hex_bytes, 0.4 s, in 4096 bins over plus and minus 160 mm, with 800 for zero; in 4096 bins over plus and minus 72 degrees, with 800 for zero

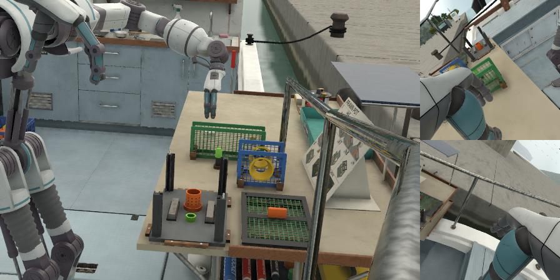R -265 241 1043, 0 100 0, 97 0 -25, 119, tips 21 -14 152, 30 130 154, 6 130 155. L 37 648 2190, 0 100 -1, 2 1 100, 60, tips 21 -18 153, 30 -98 155, 6 -98 155. Base. Camera 1659, 2 33 94, 100 -6 0

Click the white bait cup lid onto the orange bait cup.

8008008008008008000008008008008008008008008008007B8B0BB068007FB82D7E1800800800800800800800800800800800800
